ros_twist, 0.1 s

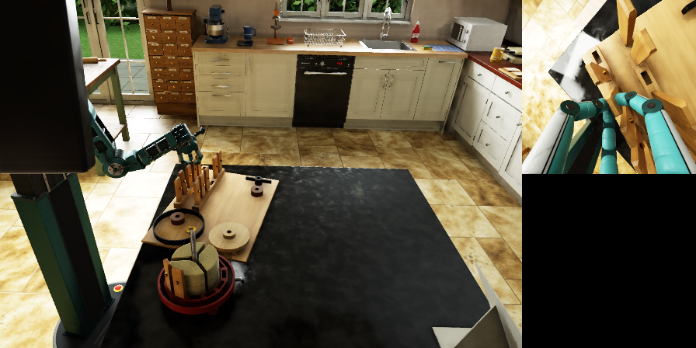R 366 301 131, 1 34 -94, 48 -83 -29, 5, tips 0 -7 148, 16 9 153, -6 3 149. Base. Camera 977 -1010 952, -19 83 -53, 97 24 2

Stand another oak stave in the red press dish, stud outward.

twist: {linear: {x: 0.000, y: -0.001, z: 0.056}, angular: {x: 0.00, y: 0.00, z: 0.00}}
gripper: {position: 0.024}
thumb: {thumb_x: 0.000, thumb_y: 0.000, thumb_z: 0.000}
index: {index_x: 0.000, index_y: 0.000, index_z: 0.000}
middle: {middle_x: 0.000, middle_y: 0.000, middle_z: 0.000}
cmd_vel: {linear: {x: 0.000, y: 0.000}, angular: {z: 0.00}}
